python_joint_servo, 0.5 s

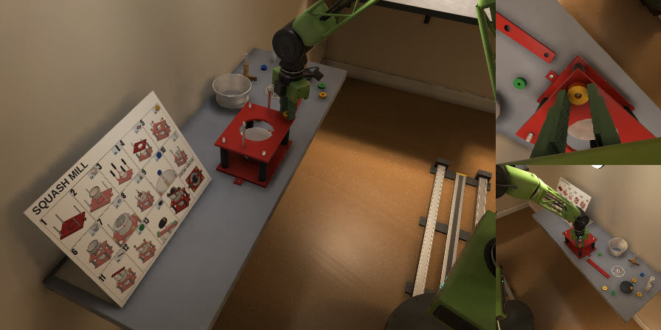R joints -6 27 111 0 41 113, 753 69 118, 0 0 -100, -96 29 0, 25. Torso joints 549. Base. Camera 247 839 855, 45 -53 -72, -76 -66 1
arm.servo_j([-0.100, 0.472, 1.942, -0.002, 0.724, 1.969])
arm.gripper.move(0.025)
torso.move(0.549)
base.move(0.000, 0.000, 0.000)

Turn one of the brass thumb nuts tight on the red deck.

arm.servo_j([-0.099, 0.472, 1.942, -0.005, 0.726, 2.779])
arm.gripper.move(0.000)
